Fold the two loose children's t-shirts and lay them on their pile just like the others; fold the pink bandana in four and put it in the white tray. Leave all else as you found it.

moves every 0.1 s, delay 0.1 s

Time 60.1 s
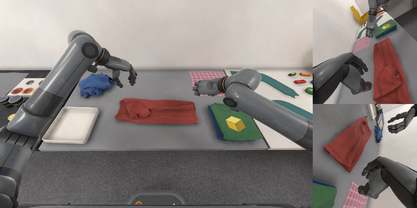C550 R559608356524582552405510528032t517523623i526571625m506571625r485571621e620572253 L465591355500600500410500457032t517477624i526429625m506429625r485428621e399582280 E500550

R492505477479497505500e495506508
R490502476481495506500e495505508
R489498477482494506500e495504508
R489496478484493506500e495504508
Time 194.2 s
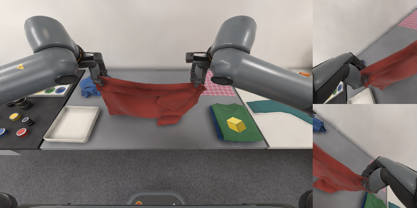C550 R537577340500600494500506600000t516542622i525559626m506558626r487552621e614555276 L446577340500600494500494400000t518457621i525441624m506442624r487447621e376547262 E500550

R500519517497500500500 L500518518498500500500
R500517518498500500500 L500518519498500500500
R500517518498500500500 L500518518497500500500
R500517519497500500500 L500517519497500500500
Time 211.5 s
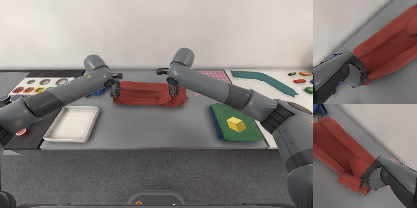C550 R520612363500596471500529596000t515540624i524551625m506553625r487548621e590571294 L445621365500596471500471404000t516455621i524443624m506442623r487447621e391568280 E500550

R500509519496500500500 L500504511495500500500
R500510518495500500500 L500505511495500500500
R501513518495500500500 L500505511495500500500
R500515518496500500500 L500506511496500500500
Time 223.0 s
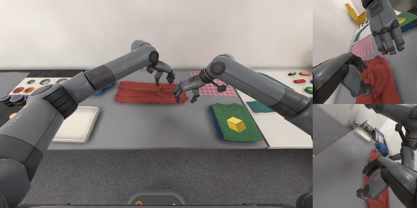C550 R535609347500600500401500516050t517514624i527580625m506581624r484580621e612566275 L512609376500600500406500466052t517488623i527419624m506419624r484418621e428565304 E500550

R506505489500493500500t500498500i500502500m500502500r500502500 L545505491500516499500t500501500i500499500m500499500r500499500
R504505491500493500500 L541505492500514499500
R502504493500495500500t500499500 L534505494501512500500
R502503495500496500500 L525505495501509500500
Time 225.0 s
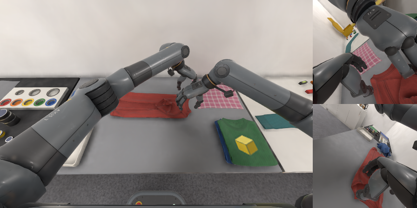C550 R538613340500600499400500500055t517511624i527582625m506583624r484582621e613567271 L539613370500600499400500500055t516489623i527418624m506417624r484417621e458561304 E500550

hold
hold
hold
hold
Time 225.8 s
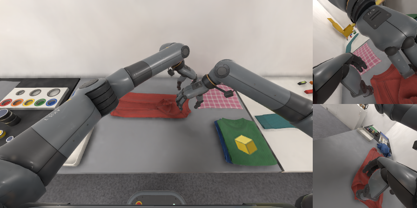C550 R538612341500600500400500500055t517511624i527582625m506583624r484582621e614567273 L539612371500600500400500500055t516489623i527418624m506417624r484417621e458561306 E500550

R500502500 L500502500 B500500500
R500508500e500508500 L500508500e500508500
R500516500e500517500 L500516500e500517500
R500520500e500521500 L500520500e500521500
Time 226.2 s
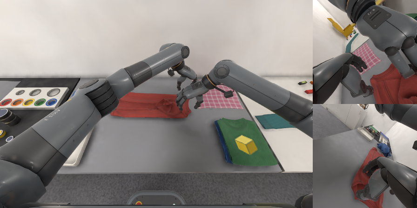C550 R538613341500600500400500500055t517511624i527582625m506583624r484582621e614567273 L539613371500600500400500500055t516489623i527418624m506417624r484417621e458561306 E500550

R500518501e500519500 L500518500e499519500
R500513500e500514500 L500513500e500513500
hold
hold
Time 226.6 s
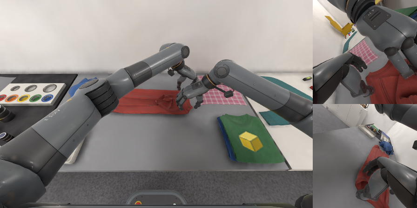C550 R538613341500600500400500500055t517511624i527582625m506583624r484582621e613567272 L539613371500600500400500500055t516489623i527418624m506417624r484417621e458561306 E500550

hold
hold
hold
R498501500500500503500 L503502499501500502500
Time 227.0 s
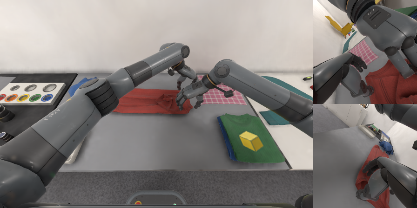C550 R538612341500600500400500500055t517511624i527582625m506583624r484582621e613567272 L539613371500600500400500500055t516489623i527418624m506417624r484417621e458561306 E500550

R496502499500500505500 L506504498503500504500
R496502499500500506500 L508505498504500505500
R496502500500500506500 L507505499503500504500
L504503500502500502500
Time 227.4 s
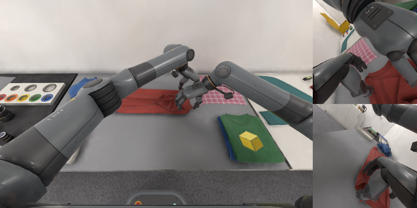C550 R537613340494600500400494500055t517511624i527582625m506583624r484582621e614568271 L541614370495600503400495500055t516489623i527418624m506417624r484417621e461561305 E500550

hold
hold
hold
R500501500 L500501499
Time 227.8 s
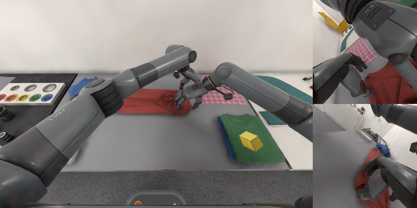C550 R536613341491600500400491500055t517511624i527582625m506583624r484582621e614569271 L542615370493600505400493500055t516489623i527418624m506417624r484417621e462561305 E500550

R500504500 L500505500
R499508500 L499508500
R499510500 L499510500
R500510500 L499510500
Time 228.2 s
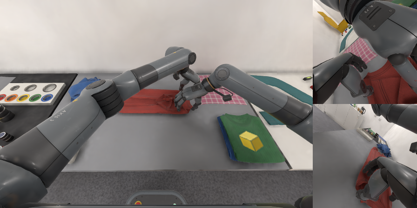C550 R536616341491600500400491500055t517511624i527582625m506583624r484582621e613570271 L542617370493600505400493500055t516489623i527418624m506417624r484417621e462561305 E500550

R500510499 L500510500
R499510499 L500510500
R499508500 L500508500
R500505500 L499505500i500499501
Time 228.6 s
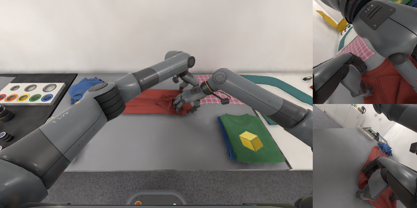C550 R535620341491600500400491500056t517511624i527582625m506583624r484582621e613572271 L542621371494600505400494500054t516489623i527418624m506417624r484417621e463563304 E500550

hold
Rt500503500i500498500m500498500r500498500 Lt500498500i500502501m500502500r500502500
R500504500t500507500i500497500r500494500 L499505501t501494500i500503500m500501500r501506500
R499504500t501516499i499492500m500496500 L498505501t501486499i499507500m500503500
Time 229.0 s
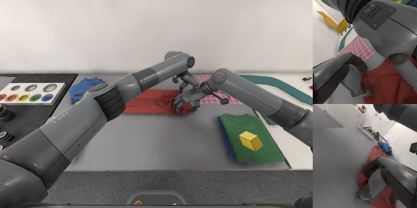C550 R536620341492600500400492500055t517511623i527582625m506582624r484582621e613572271 L542621371495600505400495499053t517489623i527419625m506418624r484418621e464563305 E500550

R498504501t502527496i499486499m500493499 L496504501t502476496i499514498m500507499r500505500
R497504500t502530493i499484497m500491498r500496500 L495504501t502474494i499517497m500509498r500504500
R497503500t502528492i499482496m500488498r501493500 L495504501t502472491i498520496m500512498r501506500
R498502500t501515495m500490499r501492500 L497503500t502480493i499515497m500511498r501508500
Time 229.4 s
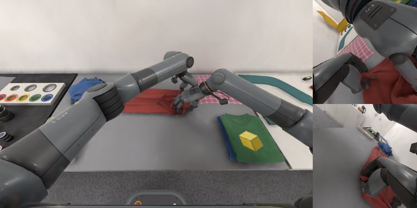C550 R535620341492600500400492500017t518537619i525568623m506574623r485575621e612572271 L541622371494600505400494500018t518464620i525433623m506426623r485425621e463564304 E500550

R499502500t500503500i499493499m500493500r501492500 L498502499t501491498i499509499r501508500
R499503500t500497502i500497500m500495500r501493500 L497502500t500499501i500505500m500505500r501507500
R498503500t500494503i500499501m500497501 L497503501500500501500t499503502i500503500m500502501r501506500
R498503500t500497502i500498501m500497501r500495500 L496504501t499504502i500503500m500502501r500506500
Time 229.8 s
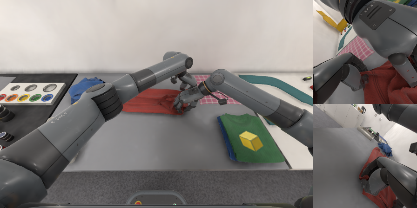C550 R534620341491600500400491500005t518542619i525561622m506566623r486565621e612573272 L540622371494600505400494500003t519456618i525439623m506435622r486434621e461564305 E500550

R498503500 L496504501t499505503i500502500m500501501
R498504500t500503500i500498500m500498500r500496500 L496504501t500502502i500502500m500501501r500503500
R498504500t501511496i499493498m500495499 L496504501t501492498i499507498m500504499r500502500
R498504500t501514495i499492497m500495499r500497500 L496504501t502485494i499511497m500506498r500502500
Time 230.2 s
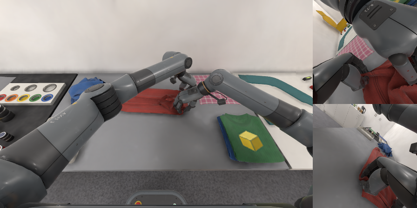C550 R533620341491600500400491500005t518539621i525559623m506563623r486561621e611573272 L540622371493600506400493500004t518459620i525440623m506436623r486439621e460564305 E500550

R498504500t503522490i499487495m500492498r500497500 L496504501t503479490i499515495m500508497r500502500
R498503500t503523489i499486495 L496504501t503479490m500508498r500502500
R497504500t503524488i499485494m500492497r500498500 L496505501t503479489i499516494m500507498r500502500
R497504500m500492497r500498500 L495505501t504478489i499517493m500507498r500502500
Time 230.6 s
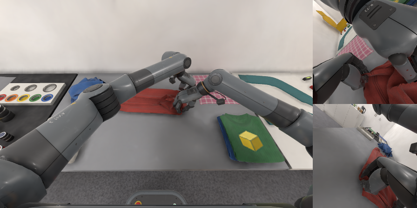C550 R532620341491600500400491500002t517541620i525558623m506560623r486558621e611573273 L539622371494600506400494500000t517456620i525441623m506441623r486442621e459565305 E500550

R498504500t504525488i499484494m500491497r500498500 L495504501i499518493m500508498r500503500
R498504500 L495504501t504478489m500508497
R498503500r500499500 Li498519493
R499504500t504526487i499483493m500490497r500499500 Lt504477488m500508496r500501500
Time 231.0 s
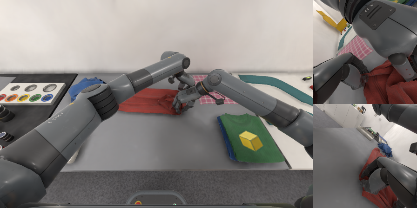C550 R531620341491600500400491500001t517541621i525558624m506560623r487556621e611574273 L538622371493600506400493500000t517456620i525441624m506441623r487445621e458565305 E500550

L498505501i498519492m500509497r500501500
Ri499482493r500499500 Li498520492
R500503500m500490496r500499500 L498504501t504476488r500501500
R499500500t504527486r500498500 L497501501m500509496r500501500
R498496501499499499500t504528486i499482492m500490496 L496496502499500500500t505475487m500509496r500502500
R497489501500499498500 L496489501i498520491m500510496
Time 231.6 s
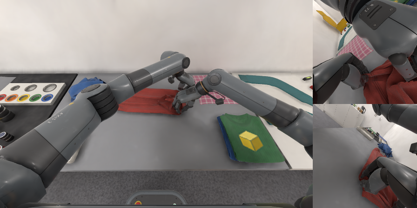C550 R530620341491600500400491500001t517541621i524557624m506559624r487555621e611573273 L537621371493600505400493500000t517456620i525442624m506442624r487446621e457565305 E500550

R495483500500500497500m500489496 L495483501499500499500t505474487
R493478500500500497500i498481492r500499500 L493478500499500499500
R491475501 L491475500499500499500t505474486i498521491
R488474501500500498500t504529485 L487474502499500498500r500501500
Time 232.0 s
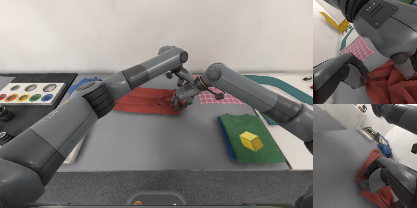C550 R528613341495600500400495500001t517541621i524557624m506559624r487554621e610571275 L535615371494600504400494500000t517456621i525442625m506442624r487447621e454563306 E500550

R485474501500500497500m500488495r500499500 L485474502t505474486m500511495
R483476501500500497500 L484476501500500498500
R481477501500500498500 L483477501500500498500i498522490
R481479501500500498500 L480479501500500498500
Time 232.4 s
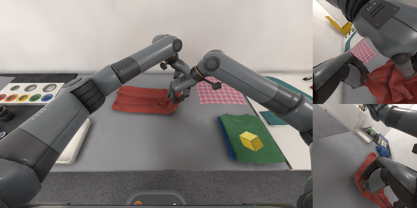C550 R523602341498600500400498500001t517541622i524557624m506559625r487553621e607567281 L529604371497600503400497500000t517456621i524442625m506442624r487448621e447561307 E500550

R480482501500499497500 L480482501500500497500
R479484501500499497500 L479484501499500497500e480495500
R478484501500500497500i498481491 L478485501499501497500
R477485501500501497500 L477484501500500497500
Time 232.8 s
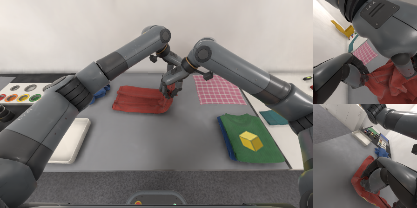C550 R514594342502600499400502499001t517541622i524557624m506559625r487553621e601565288 L521595372501600503400501500000t517456621i524442625m506442624r487448621e438559307 E500550

R476486501501500497500 L476486501500500496500
R474486501501500497500 L474487501500500496500
R474488501500500496500 L473488502500500497500
R473489501500500496500e478488516 L473489502500500497500
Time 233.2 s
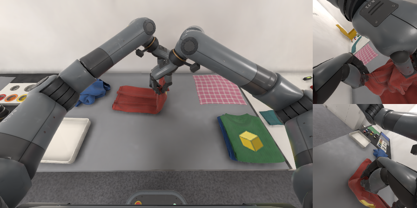C550 R504587342507600500400507499001t517541622i524557624m506559625r487553621e593561295 L510589372507600503400507500000t517456621i524442625m506442624r487448621e428559306 E500550

R472490501500500497500 L473491501499500497500
R475492500501500497500 L475492501499500497500
R479495500 L479494501500500498500
R484497501500500499500 L484497500500500499500
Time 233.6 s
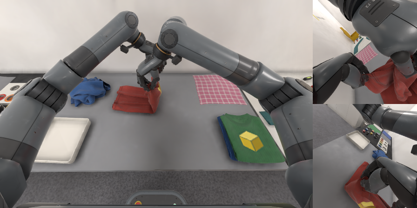C550 R492583343512599500401512499001t517541622i524557624m506559625r487553621e583557302 L499585373512599503401512500000t517456621i524442625m506442624r487448621e421560303 E500550

R489498500500500499500 L489498500500500499500
R494499500 L494499500
hold
hold
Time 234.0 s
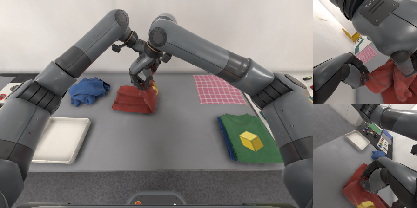C550 R487582343514599500401514499001t517541622i524557624m506559625r487553621e578556304 L494584373513599503401513500000t517456621i524442625m506442624r487448621e418560302 E500550

hold
hold
hold
L500500500
hold
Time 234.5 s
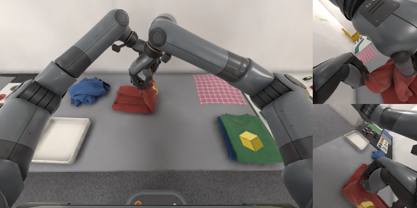C550 R487582343514599500401514499001t517541622i524557624m506559625r487553621e578556304 L494584373513599503401513500000t517456621i524442625m506442624r487448621e417560302 E500550

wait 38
R496500500500500499500 L496500500500500499500
R492500500500500498500 L491501500500500498500
R486501500500500497500 L486501500500500497500
R482502501500500496500 L482502501500501496500
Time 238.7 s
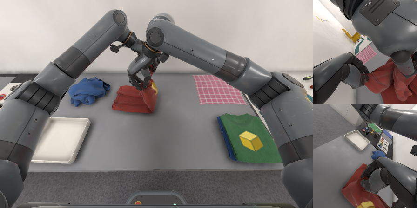C550 R485582343515599500401515499001t517541622i524557624m506559625r487553621e576555305 L492584373515599503401515500000t517456621i524442625m506442624r487448621e416561301 E500550

R478504501501500495500 L478504501500501495500e486503492
R476506500501500494500 L476506500500500495500
R475507500500500494500 L474508500500500494500
R475507501500500495500 L475508500500500494500
